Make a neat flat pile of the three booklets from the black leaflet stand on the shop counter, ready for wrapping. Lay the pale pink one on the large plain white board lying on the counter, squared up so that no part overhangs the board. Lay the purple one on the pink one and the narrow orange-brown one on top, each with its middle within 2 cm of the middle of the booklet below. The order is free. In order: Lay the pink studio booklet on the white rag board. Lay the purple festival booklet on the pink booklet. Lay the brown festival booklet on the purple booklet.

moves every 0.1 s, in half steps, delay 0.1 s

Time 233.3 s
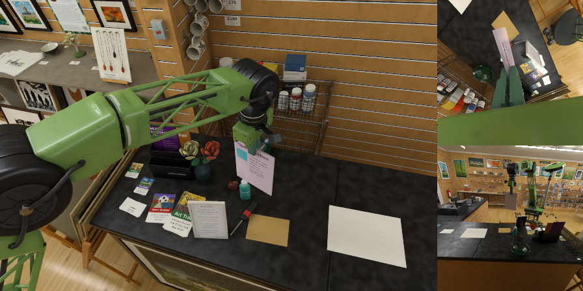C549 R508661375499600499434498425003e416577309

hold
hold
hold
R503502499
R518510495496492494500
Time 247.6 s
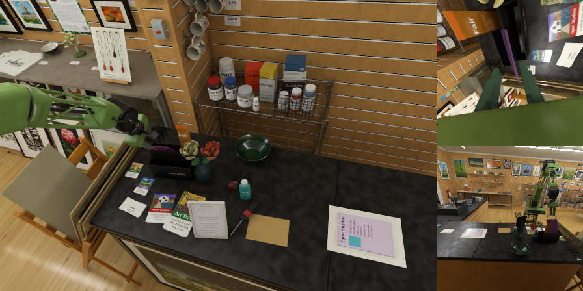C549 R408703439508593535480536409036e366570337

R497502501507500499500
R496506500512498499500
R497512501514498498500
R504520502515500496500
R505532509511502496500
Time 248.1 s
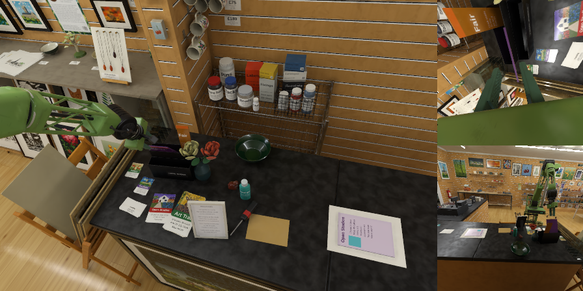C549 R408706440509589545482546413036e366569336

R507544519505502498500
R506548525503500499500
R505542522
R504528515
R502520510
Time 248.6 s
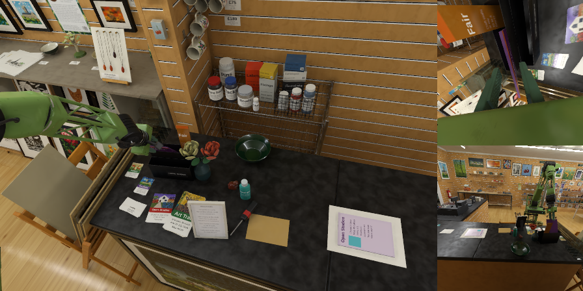C549 R409716444510588547482548414036e369575343

hold
R499502502
hold
hold
R500500500500500500464
hold
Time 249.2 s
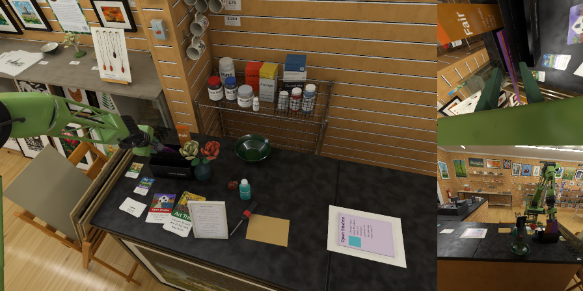C549 R409718445510588547482548414036e370576346

hold
hold
hold
hold
R500496500
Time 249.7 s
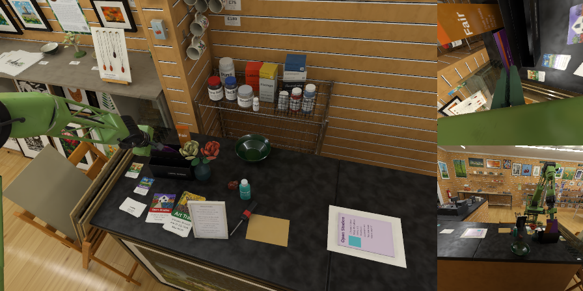C549 R409718445510588547482548414003e370576346

R499476502
R499450502
R499416502
R500394500
R500380500
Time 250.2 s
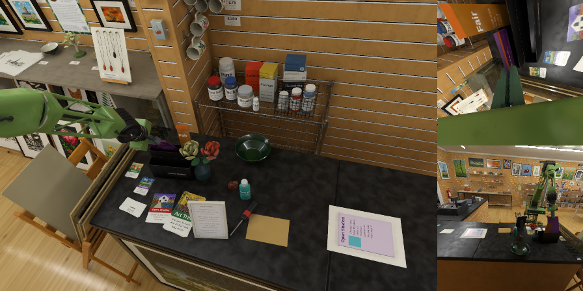C549 R409707446510588547481548414003e368572340

R500378500
R500380500
R500388500
R500408500
R500436500
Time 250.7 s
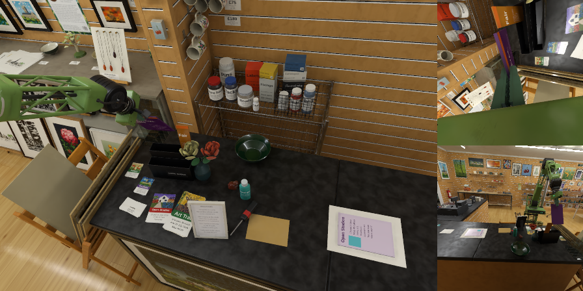C549 R409674445510588547481548414003e360562324

R502468501
R502492501
hold
hold
B500500499
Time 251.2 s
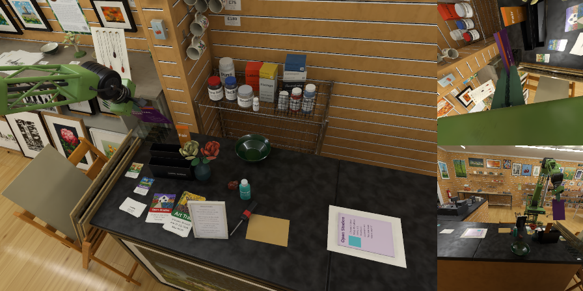C549 R410665445510588547482548414003e359560321

B500500490
B500500474
B500500458
B500500446
B500500439
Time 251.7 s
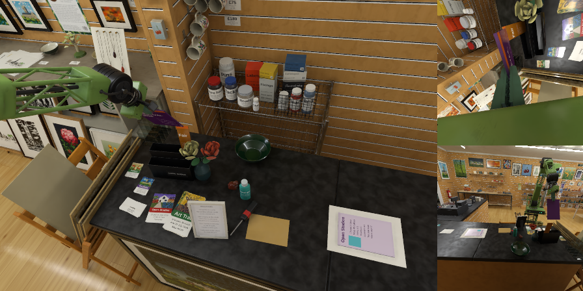C549 R425665438514588546475548416003e365560318

B500500439
B500500446
B500500458
B500500475
B500500491
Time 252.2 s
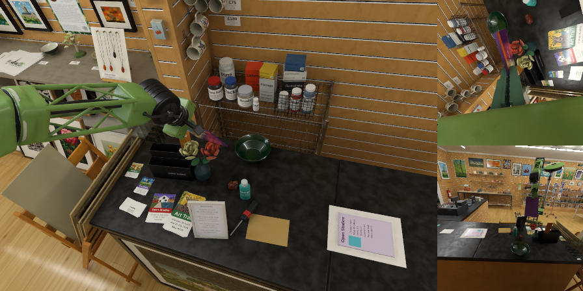C549 R464665412523588543458548423003e381560307

hold
hold
R500500500
hold
hold
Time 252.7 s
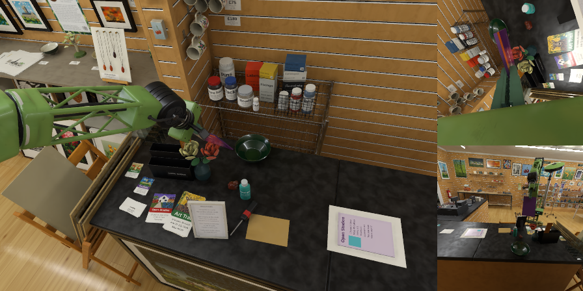C549 R467665410524588542457548424003e381560306

hold
R520496496496494494500
R545494490492488485500
R572496483486482478500
R593498478478476472500
R609506472473474469500
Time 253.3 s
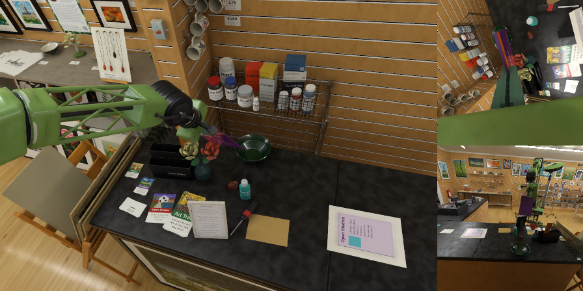C549 R476665407529588539469547417003e385561307

R615516468468472469500
R618528466465470470500
R617536465465470472500
R612544465464472474500
R606552464462474477500
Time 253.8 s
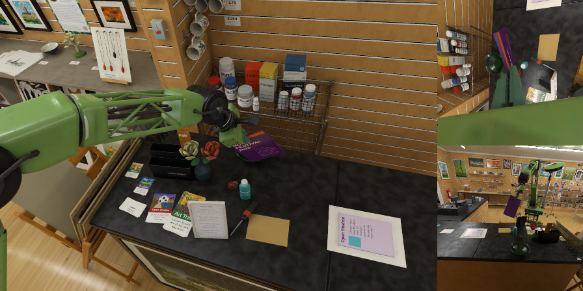C549 R507670398544587522505523403003e400570313

R604560463463474480500
R601564464462474482500
R598566462461476484500
R595568463462476486500
R594572465462474486500
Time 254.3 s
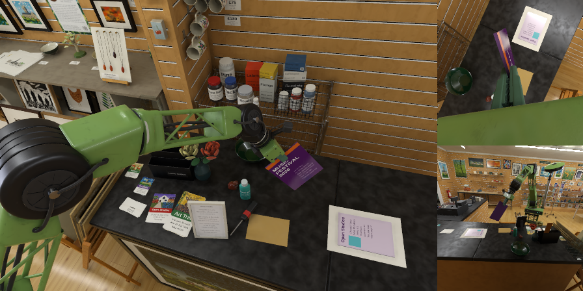C549 R536687388555583504530484406003e419585320

R592574464461474488500
R590574465463476489500
R589576463463478489500
R589576463460476490500
R588576464460476490500
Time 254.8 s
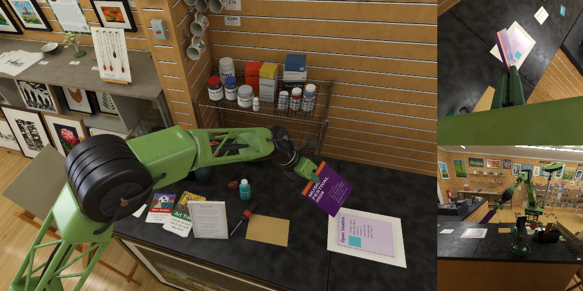C549 R561707378564576489547450428003e438603326

R588576464462476491500
R588574464462476491500
R583572464464478492500
R575570467466478493500
R561564474472482493500
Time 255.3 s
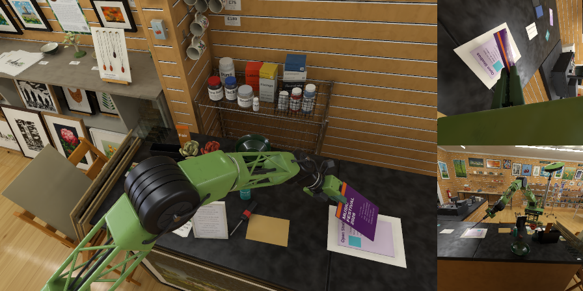C549 R585728368573565479556426463003e456626328

R544558481478488494500
R525548490487494496500
R511538496
R501526498498498499500
R498520499
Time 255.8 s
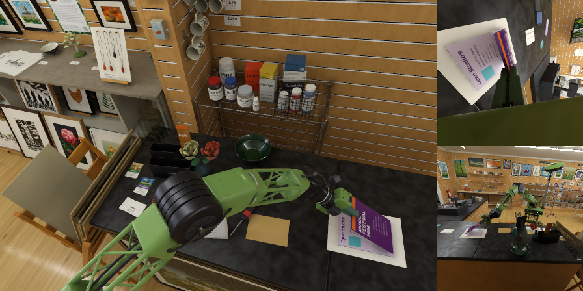C549 R596743363577559476556419482003e465642329

R500510500
hold
hold
hold
R500500500500500500530
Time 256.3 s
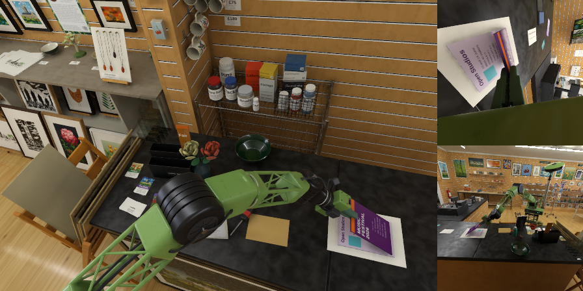C549 R596745363577559476556419483003e465643330

hold
hold
hold
hold
hold
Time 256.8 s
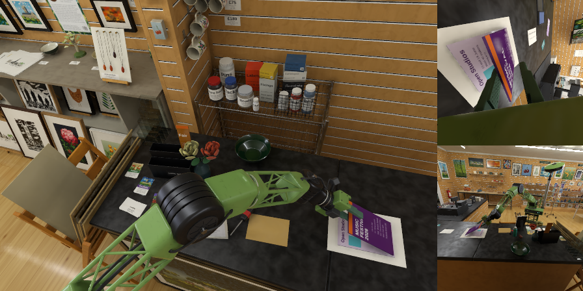C549 R596745363577559476556419483036e465643330

R497506501
R493516501
R490530502
R489542504
R489552504
R489554504
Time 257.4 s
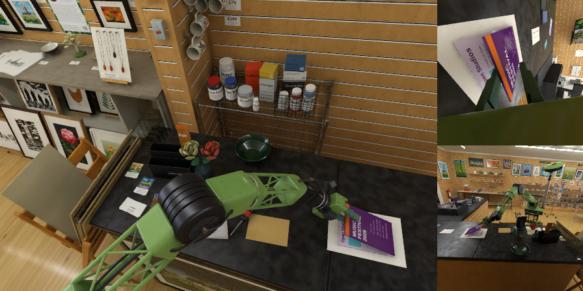C549 R594751364577559476556419483036e466645331

R485550504
R480540506
R476528508
R473516509
R469502510
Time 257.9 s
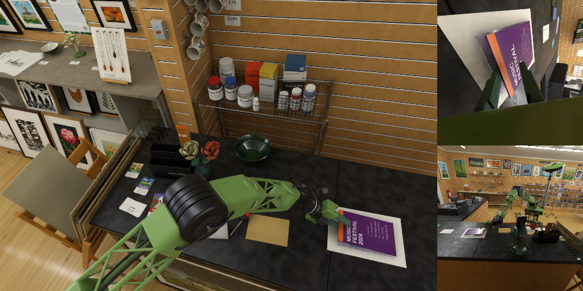C549 R589763365578558476556419483036e466650334

R469490510
R469474510
R470450512502502501500
R463426518504504500500
R457414526510508498500
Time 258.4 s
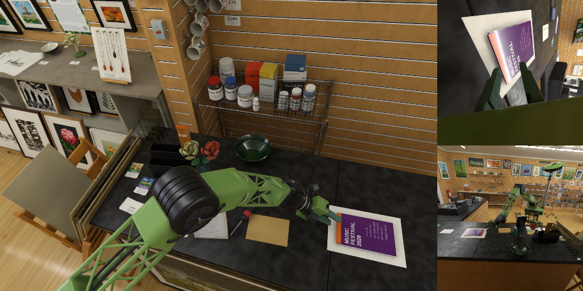C549 R580756368577559476556419481036e459638336

R450410536514514498500
R445406545519520498500
R438410550523522498500
R435416553525524499500
R429422557525524499500
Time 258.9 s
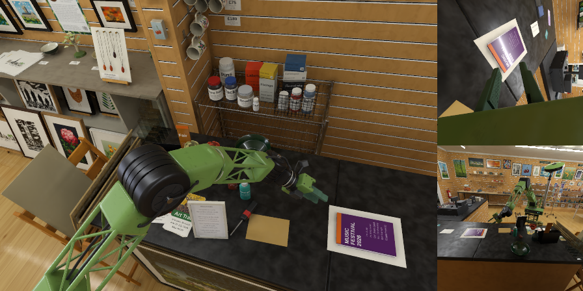C549 R566733379576560475550422462036e446623339

R424428561527524499500
R419436563528526502500
R414444563527526504500
R411452566526526506500
R406458568527526508500
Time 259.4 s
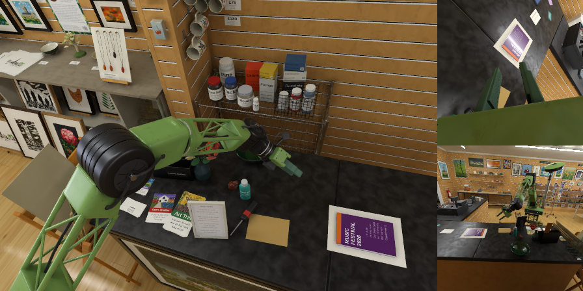C549 R545714396569567474537436433036e430610344

R402468571526526510500
R400476570525526512500
R398482569524526514500
R396486570522526515500
R393494571521526517500
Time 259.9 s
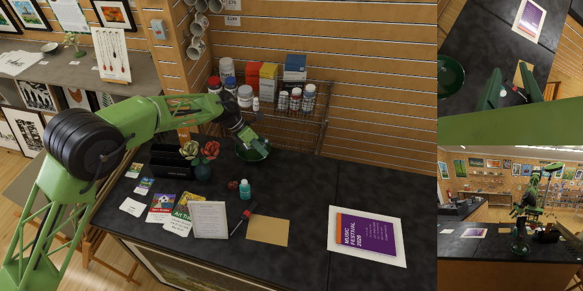C549 R514704417554581477520461410036e412603352

R393498571520526518500
R392498568519524520500
R390500567516524521500
R390500567516522521500
R389500566516522523500
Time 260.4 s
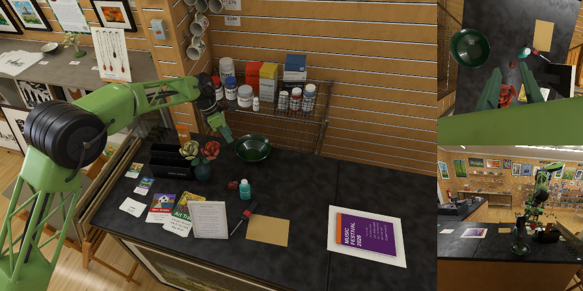C549 R483703437534592482503480402036e401602359

R388498564513522524500
R389498565513520524500
R388496562510520525500
R388490558510520525500
R402490553509516522500
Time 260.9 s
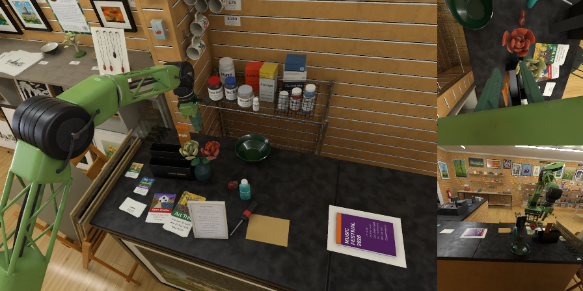C549 R455702453513598488487490401036e394603364

R426492538505512518500
R456496523503506512500
R484500510502502505500
hold
hold
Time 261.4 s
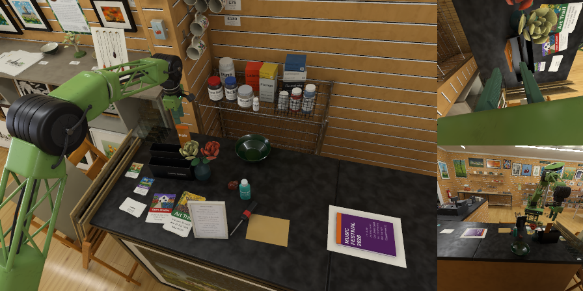C549 R438700462499600492479492402036e389603368

hold
hold
R500514500
R501530498
R501542498
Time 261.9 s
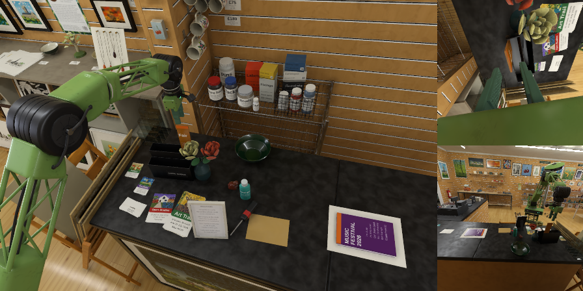C549 R438701462499600493479492402036e389604368

R500546496
R500546496
R499540497
R499528497
R499518497
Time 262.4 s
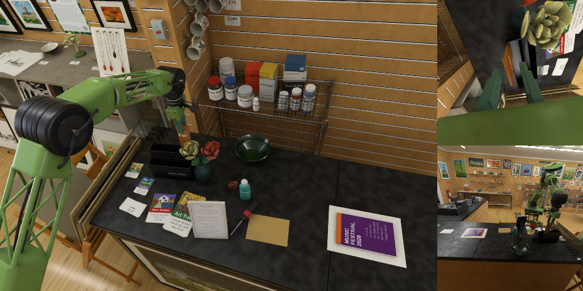C549 R438714461499600492479492402036e391607370

R500510500
hold
R500500500
hold
R500500500500500500464
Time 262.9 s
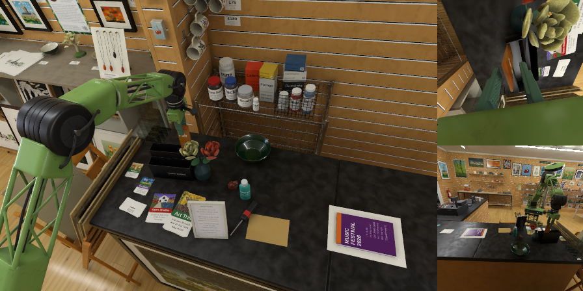C549 R438716461499600492479492402036e391607370

hold
hold
hold
hold
hold
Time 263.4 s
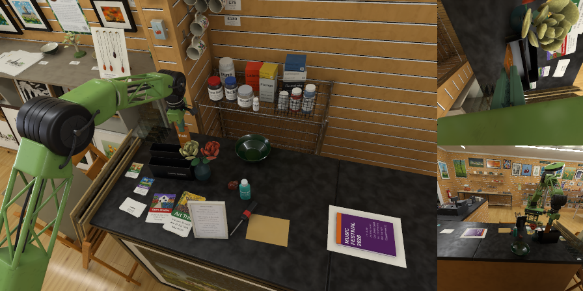C549 R437716461499600492479492402004e391607370

R500496500
R500476500
R500450500
R500420500
R500398500
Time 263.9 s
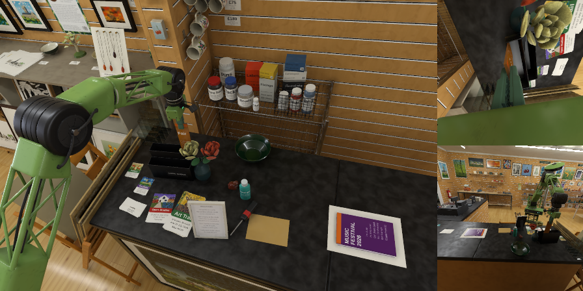C549 R438710461499600492479492402003e390605369

R500386500
R500384500
R500386500
R500394500
R500416500
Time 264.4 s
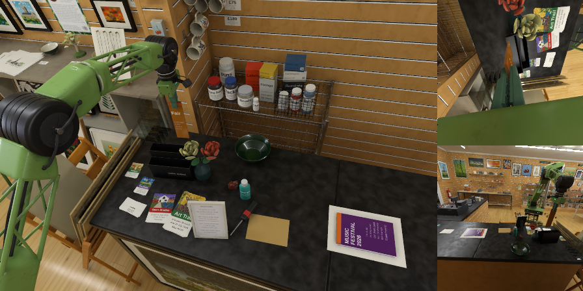C549 R438679461499600493479493402003e387598363

R500440500
R500470500
R500492500
hold
hold
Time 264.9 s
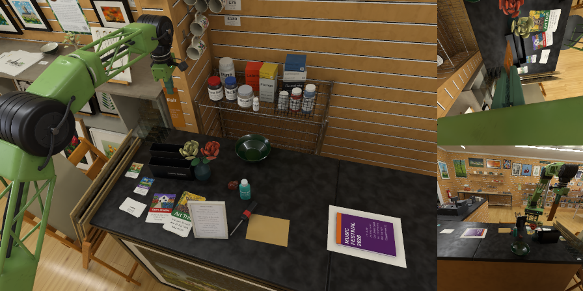C549 R437665461499600492479492402003e387597362

R521496492502498496500
R548492483502496490500
R574490471501492485500
R593492462499488479500
R610496455498488477500
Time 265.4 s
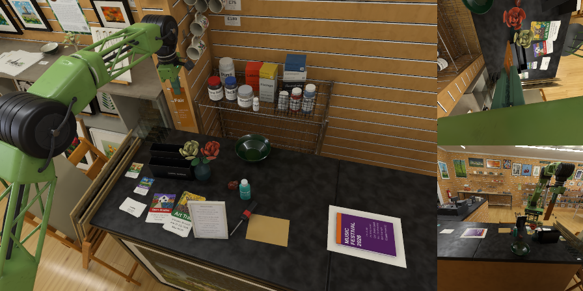C549 R447664457505600493482494402003e389595359

R618498448496486476500
R619504446492484476500
R617512445490484475500
R617520445489482477500
R614524442485482480500
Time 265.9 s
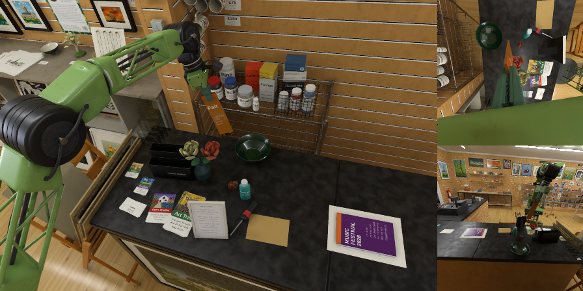C549 R479665443528596490495491401003e398594353

R611532440484482482500
R608538441484482483500
R606540440481480484500
R604546439478480485500
R602548440480480486500
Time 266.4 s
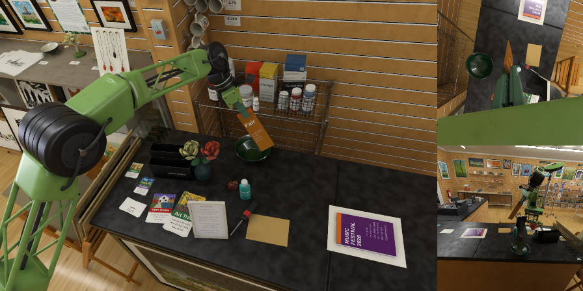C549 R510674426545588483510476403003e410598348

R598552438479480488500
R596556437478480490500
R595558439477478491500
R594560438477478493500
R591562439477478493500
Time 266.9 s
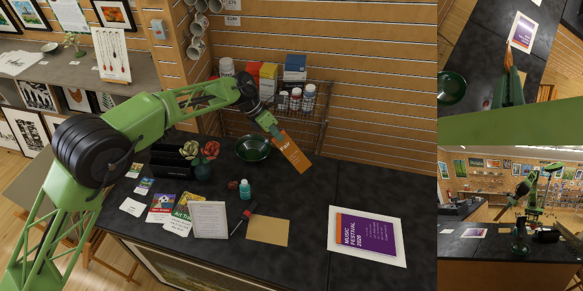C549 R537688409557578476525455414003e423605345

R588564440477478493500
R587566439476478495500
R587566439475476497500
R587568439475476497500
R585568438477476498500
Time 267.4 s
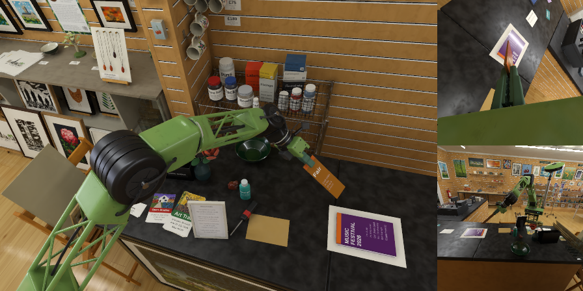C549 R562706392566570472539436434003e439616341

R585570438477476498500
R584568436477476498500
R581568437476474500500
R578568438476474500500
R572566441479476499500
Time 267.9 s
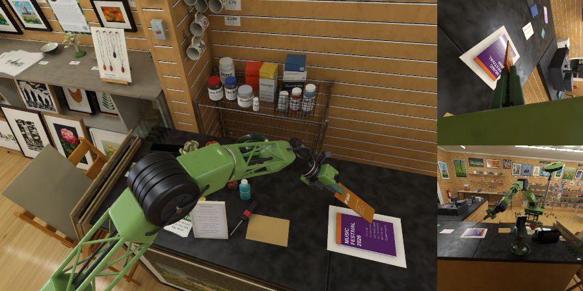C549 R585725374573563473551424461003e455630334

R558562452482480500500
R541556464487486500500
R523548480492492498500
R511542492496496498500
R503530499498498499500
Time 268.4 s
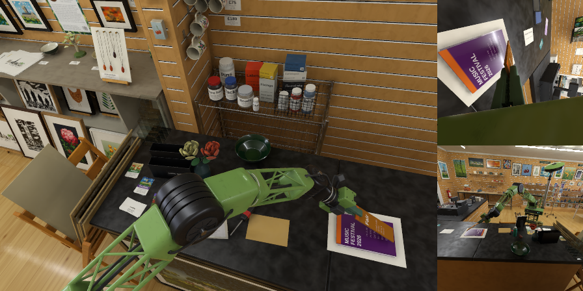C549 R599742362577559476556419481003e466643329

R500520500
R498510499
hold
R500500500
hold
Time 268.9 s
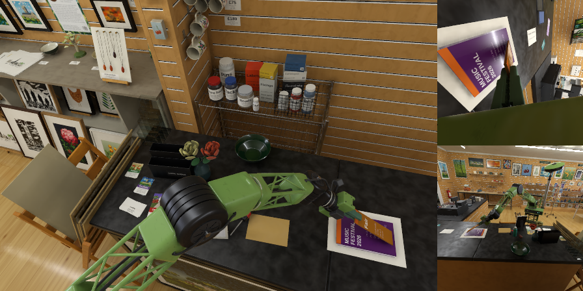C549 R599746362577559476556419482003e467645329

R500500500500500500530
R500500500
hold
hold
hold
